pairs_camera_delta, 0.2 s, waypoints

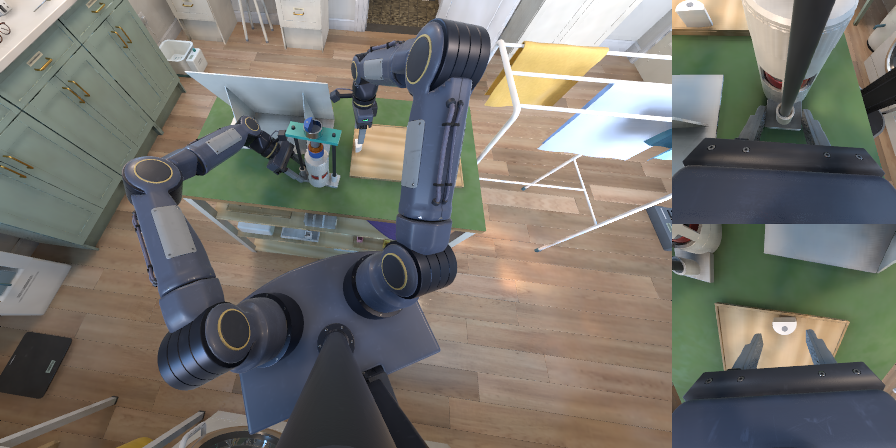R 83 -323 794, 0 38 92, -11 -92 38, 62. L -120 -187 814, 69 43 59, -24 90 -38, 51. Base. Camera 698, 0 -38 -92

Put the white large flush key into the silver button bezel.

R: position x=+3 y=+5 z=+18 rotation rx=-0.1 ry=+1.3 rz=+3.2 | L: position x=+0 y=+1 z=+2 rotation rx=+0.0 ry=-0.2 rz=+0.0 grip=-10 | base forward=+0 left=+0 turn_left=+0.0
